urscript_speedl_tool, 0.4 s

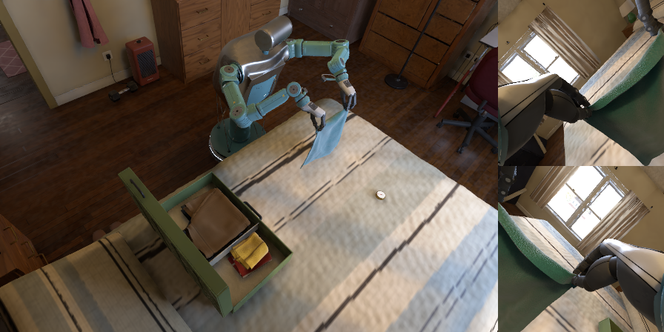R 415 1053 1070, 29 93 -23, 72 -37 -59, 0, tips 14 38 124, 20 54 126, 4 52 125. L 584 1053 1226, 19 93 -31, -47 36 80, 0, tips 18 -39 125, 23 -54 126, 4 -51 124. Base. Camera 1409, 6 79 61, 100 -7 0

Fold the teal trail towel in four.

speedl(in_tool([0.006, 0.079, -0.050, -0.09, -0.02, 0.05]), a=5) # right
rq_move(255) # right
set_thumb([0.000, 0.000, 0.000]) # right
set_index([0.000, 0.000, 0.000]) # right
set_middle([0.000, 0.000, 0.000]) # right
speedl(in_tool([-0.029, -0.084, -0.044, 0.08, 0.00, 0.04]), a=5) # left
rq_move(255) # left
set_thumb([0.000, 0.000, 0.000]) # left
set_index([0.000, 0.000, 0.000]) # left
set_middle([0.000, 0.000, 0.000]) # left
set_base([0.000, 0.000, 0.000])
